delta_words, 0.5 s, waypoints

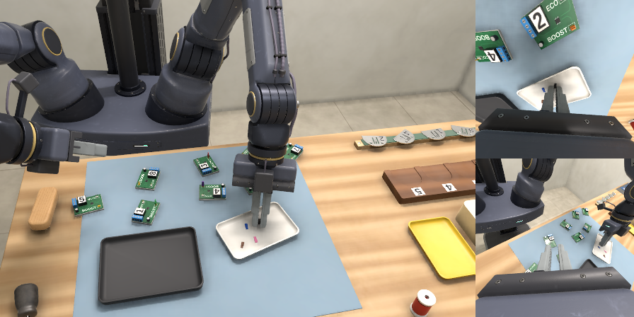R -232 489 559, 54 61 58, 84 -33 -44, 13. L 64 617 519, -4 93 -36, 99 0 -11, 5. Camera 636, 2 67 75, 100 -4 0

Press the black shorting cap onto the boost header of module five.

R right 0 L left 7 up 24 away 3 tipnear 1 cw 9 tipright 4 close 5
